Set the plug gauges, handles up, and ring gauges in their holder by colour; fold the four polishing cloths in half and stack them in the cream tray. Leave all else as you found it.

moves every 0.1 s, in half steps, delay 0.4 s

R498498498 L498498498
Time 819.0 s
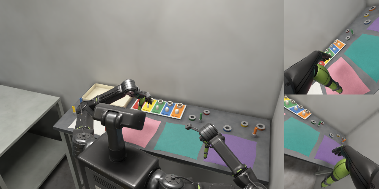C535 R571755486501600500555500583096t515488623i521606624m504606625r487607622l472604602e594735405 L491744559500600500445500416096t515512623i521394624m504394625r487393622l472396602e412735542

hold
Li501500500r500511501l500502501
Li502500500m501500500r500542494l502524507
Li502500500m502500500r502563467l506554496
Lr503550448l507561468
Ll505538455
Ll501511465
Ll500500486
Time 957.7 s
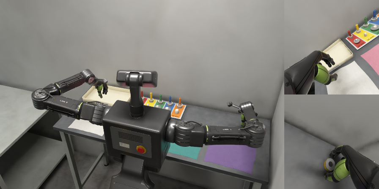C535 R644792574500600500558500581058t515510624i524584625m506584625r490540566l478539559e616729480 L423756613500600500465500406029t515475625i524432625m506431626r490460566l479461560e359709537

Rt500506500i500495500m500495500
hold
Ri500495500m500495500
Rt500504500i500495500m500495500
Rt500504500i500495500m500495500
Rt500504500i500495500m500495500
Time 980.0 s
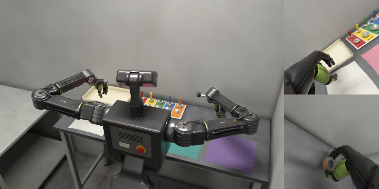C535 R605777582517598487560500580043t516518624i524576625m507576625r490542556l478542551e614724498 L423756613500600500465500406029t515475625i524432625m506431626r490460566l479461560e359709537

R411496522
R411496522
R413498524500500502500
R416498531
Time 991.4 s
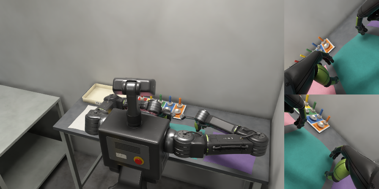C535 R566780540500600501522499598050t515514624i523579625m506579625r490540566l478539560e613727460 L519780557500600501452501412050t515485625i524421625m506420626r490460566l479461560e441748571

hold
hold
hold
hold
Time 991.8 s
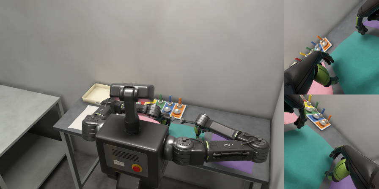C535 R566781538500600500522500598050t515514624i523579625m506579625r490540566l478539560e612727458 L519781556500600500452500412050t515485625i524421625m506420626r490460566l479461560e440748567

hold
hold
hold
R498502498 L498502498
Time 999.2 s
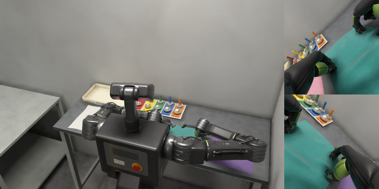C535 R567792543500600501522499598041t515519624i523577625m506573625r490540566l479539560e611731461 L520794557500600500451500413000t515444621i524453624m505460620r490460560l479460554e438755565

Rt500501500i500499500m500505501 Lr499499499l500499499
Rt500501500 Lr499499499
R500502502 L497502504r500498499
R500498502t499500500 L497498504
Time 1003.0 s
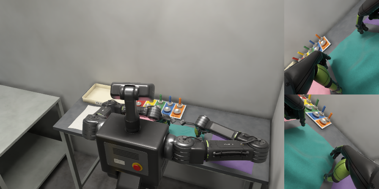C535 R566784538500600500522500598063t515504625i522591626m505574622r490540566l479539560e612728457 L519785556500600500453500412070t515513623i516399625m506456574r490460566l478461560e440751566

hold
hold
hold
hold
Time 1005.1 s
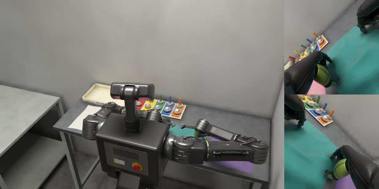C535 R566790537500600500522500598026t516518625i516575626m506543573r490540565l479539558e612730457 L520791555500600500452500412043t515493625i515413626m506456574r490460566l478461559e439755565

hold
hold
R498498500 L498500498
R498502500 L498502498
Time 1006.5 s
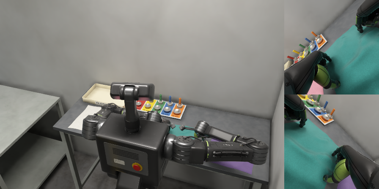C535 R566793537500600500522500598048t515503624i514590625m506543575r490540566l478539559e611731457 L520794555501600500452500412049t516497624i515409626m506456574r490460566l479461560e438756565

hold
hold
L496506499500500500500t500499501
hold
R498504500500500500500 L496506499500500502500
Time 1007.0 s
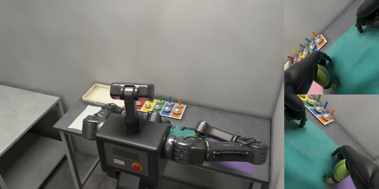C535 R566793537500600500522500598049t515503624i515590625m506543575r490540566l478539559e611731457 L520794555501600501452501412050t515497624i515409626m506456574r490460566l479461560e439756565

L496506499498500502500
Li500501500
R496506497 Lt500494500i500508500m500500499r500500499l500500499
Lt501487500i501515500m500500497r500500497l501500497
Ri501502500 Lt501483500i501519500
Lt501486500i501514500m500500497r500500497l501499497
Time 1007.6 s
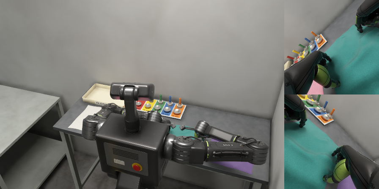C535 R566792537500600500522500598049t515503624i515590625m506543575r490540566l478539559e611731457 L520794555500600499452499412049t515497625i515409625m506456574r490460566l479461560e439756565

Lt501491499m500500497r500500497l501500497
Ri500501500 Lm500500497r500500497l500500498
Lt500496499m501500497r500500497l500500498
Lt500498500m501500497r500499498l500499499
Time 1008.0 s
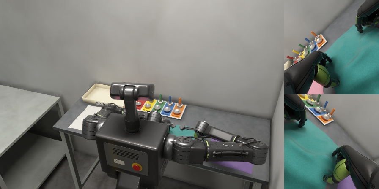C535 R566793537500600500522500598049t515503624i515591625m506543575r490540566l478539559e611731457 L520793555500600499452500412037t515489625i515418626m506456571r490460564l479461557e439756565

L494508497m500500499
Rt501505501i500496500 Lt500495499i500508499m500500501r499499501l500500501
Lt500488498i501515498l500500501
Rt500505500i500495500 Lt501480496i502523495m500500499r500499499l500499500
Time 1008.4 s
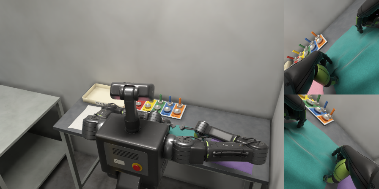C535 R566793537500600500522500598049t515503624i515591625m506543575r490540566l478539559e611731457 L520793555501600500452500412030t515484624i515421625m506456568r490460560l479460554e439756565

Rt500504500i500495500 Lt501482496i502523495m500500497r500499498l500499498
Ri500495500 Lt501486497i502518496r500499497
Rt501505500i500494500 Lt501489498i501510498m500499497l500499498
Rt501505500i500494500 Lt501491498i501508498r500499498
Ri500494500 Lt501491498i501509498
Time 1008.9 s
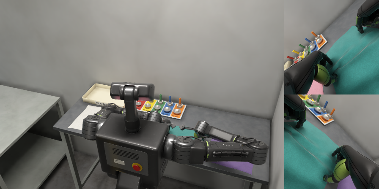C535 R566792537500600500522500598048t514503624i515589625m506543575r490540566l478539559e611731457 L520794555500600500452500412009t516470622i516435623m507456567r490459560l478459554e438756564

Rt501506500 Lt501490497i501510497l500500499
Lt501489497i501511497r500499499
Rt501503500i501494500 Lt501488496i502512496
Rt501502500
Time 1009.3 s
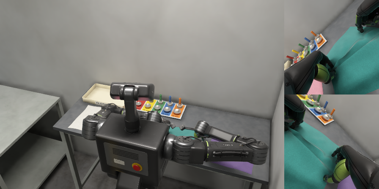C535 R566793537500600500522500598047t514503624i515587625m506543575r490540566l478539559e611731457 L520794555500600499452499412000t516462621i517445621m507455563r490458557l478458552e438756564

Rt501508501i501493501m500500499 Lt501487496i502513495
Rt501518500i501485499m500500497r500500498l501501498 Lt502487496
Rt502526499i502477498r500500497 Li503514495
Rt502526498i502478497m500500497l501500497 Lt502486495
Rt502527497i501484497m500500497r500500497l500500498
Rt503526496i501489498m500500497r500500497l500500498 Li501515494
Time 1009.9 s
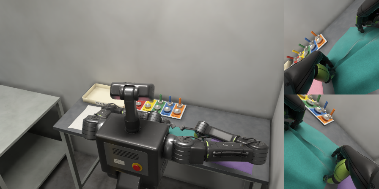C535 R566793538500600500522500598046t515503624i515585625m506543574r490540566l478539559e611731457 L520794555500600499452500412000t515461622i517446623m507455563r490457556l478458551e438756565

Rt502524496i500491498m500500497r500500497l500500498 Lt501486494i501516493
Rt502520496i501491498m500500497r500500497l500501498 Lt501485494
Rt501515496i501492498m500500497l500501498
Rt501512497i501492498m500500497r500501497l500501498
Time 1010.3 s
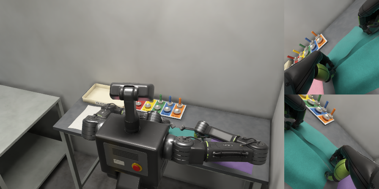C535 R565792536500600499522501598017t514519624i517560622m506543570r490540562l479540556e611731457 L520794555500600500452500412000t516460622i519446624m507455563r490457556l478458551e438756565

Rt501513496i501492497m500500497l500501498
Rt501514496i501490497m500501498l500501498
Rr499501499
R502502500t502515495i502489496m500501499 L499506496
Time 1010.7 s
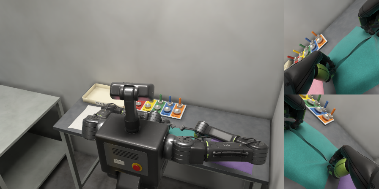C535 R566793537500600500522500598000t516535622i518553621m506543566r490540559l479541554e611731457 L520794555500600500452500412000t516460622i521447624m507455563r490457556l478458551e438756565

R502500500t502516495i502489496r499502499 L499502496
R502496500 L499498496
R500492500i502488495 L499494496
R500486500t501517494i502487494 L496488497
R498482498i502486494 L496482499
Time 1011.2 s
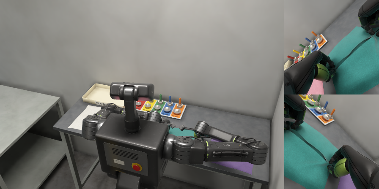C535 R566793537500600500522500598000t516535622i517552622m506544563r490541557l478542551e611731457 L520793555500600500452500412000t516460622i521447624m507455563r490457556l478458551e438756565

R496478497 L496478499
R496476499 L496476499i498514494
R498476500t501517494 L498476498
R500476500 L498478498
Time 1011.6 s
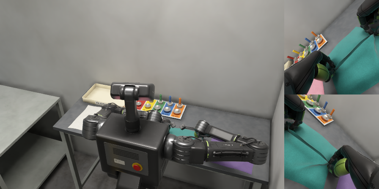C535 R566791537500600500522500598000t516537623i518552623m506545563r490543556l478542551e612731457 L520792555500600499452499412000t515460622i521448623m507455563r490457556l478458551e439756565

R498476498i502485494 L498478500t504485494i501516493
R498476498 L496476499
R498476500t501517493i501484493 L496476499t505484494
R498478500t502517493i500484492 L498478500
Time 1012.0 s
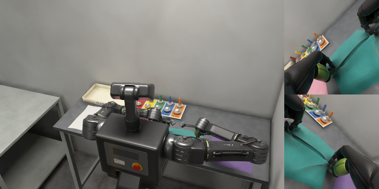C535 R566786537500600500522500598000t516538623i518552623m506545563r490543556l478542551e612729456 L520787555500600499452499412000t513460622i518447624m507455563r490457556l478458551e440753566

R496482499 L498482500
R496486499 L498486500500500502500
R498488500t505517494 L498490500
R498490500 L498492500
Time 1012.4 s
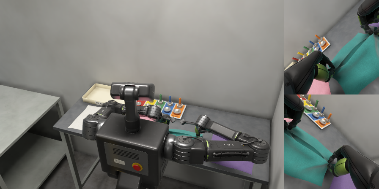C535 R566782537500600500522500598000t515539623i521552624m506545563r490543556l478542551e612728456 L520783555500600499452499412000t512460622i518448624m507455563r490457556l478458551e440752566

R498492498
L498494498
hold
R498498500
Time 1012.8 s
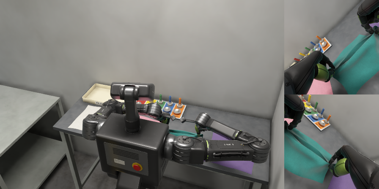C535 R566779537500600500522500598000t512539622i517552624m506545563r490543556l478542551e612727456 L520780555499600499452498412000t512460622i518448624m507455563r490457556l478458551e441750567

L496500499
hold
hold
hold
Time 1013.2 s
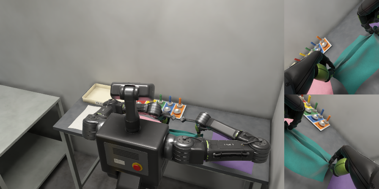C535 R566778537500600500522500598000t512540623i517553624m506545563r490543556l478542551e612727456 L520780555499600499452499412000t512460622i518448624m507455563r490457556l478458551e442750567

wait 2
R496500499i503482492 L498500500
R496502499 L498502500
R498506498 L498506500
R498508498 L498508500
R498510500 L498510498502500498500
R496514499 L498512498
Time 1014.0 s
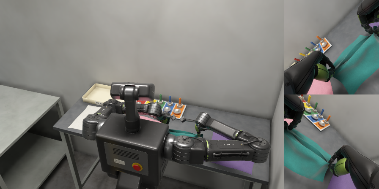C535 R566779537500600500522500598000t513540623i519552624m506545563r490543556l478542551e612727456 L520780555499600499452498412000t512460622i518448624m507455563r490457556l478458551e441750567

R496516499 L496516499e496502499
R498516500 L496516499
R498516498 L498516500
R496516497 L498518498
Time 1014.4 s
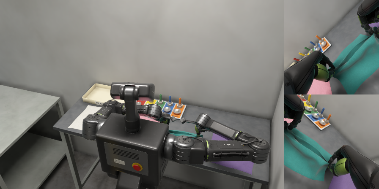C535 R566782537500600500522500598000t513539623i519552624m506545563r490543556l478542551e612728456 L520783555499600500452500412000t512460622i518448624m507455563r490457556l478458551e441752566

R496516499 L498518500500500498500
R498516500 L498516500
R498516498 L498514500
R498514498 L498514498
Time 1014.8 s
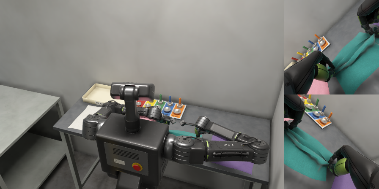C535 R566785537500600500522500598000t513539623i519552624m506545563r490543556l478542551e612729456 L520786555499600500452499412000t512460622i518448624m507455563r490457556l478458551e440752566

R498512500 L496510497
R496510499500502500500 L496508499
R496508497 L498506500
R497508495 L498504500
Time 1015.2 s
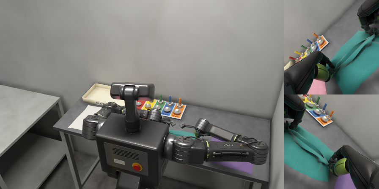C535 R566789537500600500522500598000t513539623i519552624m506545563r490543556l478542551e612731456 L520791555500600500452500412000t512460622i518448624m507455563r490457556l478458551e439755565

R499508494
L498500498502500500500
hold
hold
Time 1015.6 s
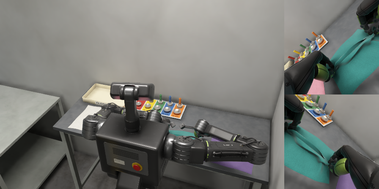C535 R566791538500600501523499597000t513540623i519552625m506545563r490543556l478542551e611731457 L520792555500600500452500412000t512460622i518448624m507455563r490457556l478458551e439756565

hold
Rt504515494i500484492 Lt505485495i502515494
Rt503500500i498499499m500500503r500499502l500499501 Lt503500500i499500499m500501503r500502502l501501502
Rt502476503i496522503m500500507r500499503l501498505 Lt502524503i496475502m500502507r500504505l501501503
Rt502462502i493539502m500499510r500499506l501497506 Lt501537502i496463502m500500508r500501506l501502507
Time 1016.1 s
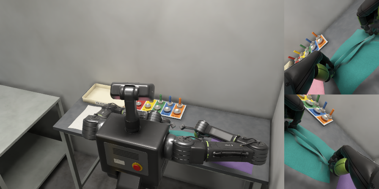C535 R566791537500600500523500597000t513540623i519552625m506545563r490543556l478542551e611732457 L520792555500600501452501412000t512460622i518448624m507455563r490457556l478458551e439756565

Rt501466501i495537500m500499508r500499505l501499506 Lt501534501i497466500m500500506r500501505l501502506
Rt500482499i497520498 Lt500518499m500500505l500501504
Ri498506499m500500502r500500502l500500502 Li499495499r500500502l500500502
Rr500500502l500500502 Lr500500502
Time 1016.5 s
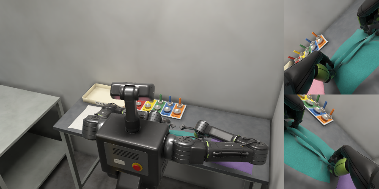C535 R566792537500600500523500597022t515521625i518571627m506544569r490541560l479539555e611732457 L520793555500600501452501412023t515479625i516426627m507457569r490460561l479460555e439756565

Rr500500502l500500501 Lr500500502
Rr500500502 L498498500r500500502
hold
Rr500499501
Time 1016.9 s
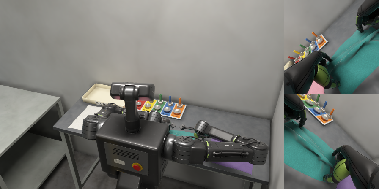C535 R566792537500600500523500597049t515503624i515591625m506543574r490541563l479539559e611732457 L520793555500600501452501412049t515497624i515409625m507457574r490460564l479461559e439756565

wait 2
R498498500 L498498500
R499498504 L500498502 B498500500
R501498508 L501498506 B496501500
R502496511 L504498511 B493501500
R506496513 L506496515 B491501500
R509496518 L507496517 B489501500
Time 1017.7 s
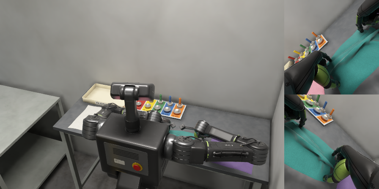C535 R566792537500600500523500597049t515503624i515591625m506543574r490540566l478539560e611732457 L520793555500600501452501412049t515497624i515409625m507457574r490460566l479461559e439756565

R511498522 L509498522 B487502499
R510498524 L510498524 B486502499
R510498526 L510498526e503490505 B485502500
R510498526e499494518 L512498524e505488505 B485501500
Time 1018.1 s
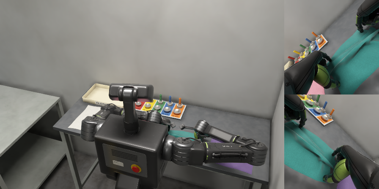C535 R566792537500600500523500597049t515503624i515591625m506543574r490540566l478539560e610732456 L520793555500600501452500412049t515497624i515409625m507457574r490460566l479461559e438755562

R510498524 L510498524 B485501500
R511496522 L511498522 B486502500
R511498522 L509498522 B488502500
R507498519 L507498519 B490501500
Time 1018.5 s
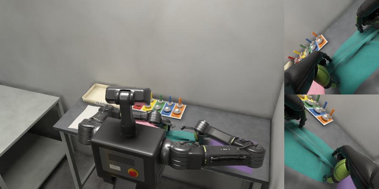C535 R566792537500600500523500597049t515503624i515591625m506543574r490540566l478539560e606732453 L520793555500600501452500413049t515497624i515409625m507457574r490460566l479461559e435753556

R505498517 L505498517 B491501500
R504498511 L505498509 B493501500
R501496504 L501498504 B496501500
hold
